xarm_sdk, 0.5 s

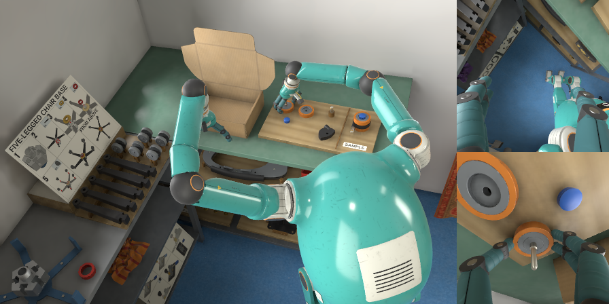R 683 -40 38, 25 7 -97, -28 96 0, 58, tips 0 -38 145, 12 36 147, -12 37 147. L 338 372 315, 0 0 -100, 0 -100 0, 126, tips 0 75 145, 12 -74 147, -12 -74 147. Base. Camera -724 489 1431, 66 -11 -74, -30 -95 -12
right.set_servo_cartesian([682.5, -39.6, 38.5, 180.0, 14.9, -163.5])
right.set_gripper_position(388)
right.move_thumb(0.0, -37.7, 145.4)
right.move_index(11.5, 36.5, 146.7)
right.move_middle(-11.5, 37.4, 146.9)
left.set_servo_cartesian([337.9, 371.8, 315.2, 180.0, 0.0, 0.1])
left.set_gripper_position(850)
left.move_thumb(0.0, 75.1, 145.4)
left.move_index(11.5, -74.1, 146.5)
left.move_middle(-11.5, -74.1, 146.5)
base.move(0.0, 0.0, 0.0)

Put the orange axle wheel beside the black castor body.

right.set_servo_cartesian([641.7, -37.9, 64.8, 180.0, 14.9, -163.5])
right.set_gripper_position(281)
right.move_thumb(0.0, -22.8, 142.4)
right.move_index(11.5, 24.5, 144.7)
right.move_middle(-11.5, 24.4, 144.8)
left.set_servo_cartesian([338.0, 371.8, 315.2, 180.0, 0.0, 0.0])
base.move(-0.3, 0.0, 0.0)
